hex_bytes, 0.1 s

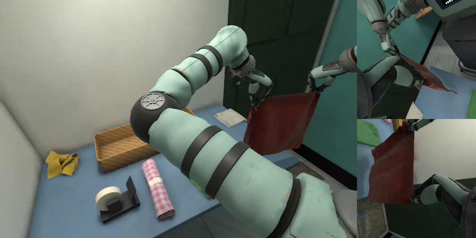R 419 297 548, 23 93 30, -79 0 61, 0, tips 12 36 104, 17 44 106, 3 37 105. L 214 298 499, 0 100 7, -100 0 -2, 0, tips 12 -33 105, 18 -38 104, 6 -38 106. Base. Camera 1370, -5 56 83, 100 8 0

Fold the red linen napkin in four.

800800800800800800FFF8008008008008008008008008007FF8047F9800800800FFF800800800800800800800800800800800800
